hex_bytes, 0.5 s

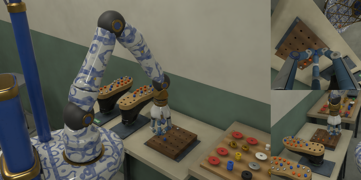R 92 767 1037, 0 100 -1, -89 0 45, 7, tips 0 -12 146, 10 6 146, -10 6 146. Base. Camera 862, -1 47 88, 100 2 0

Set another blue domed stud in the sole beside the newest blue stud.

629B793E2800800800FFF800800800800800800800800800800800800
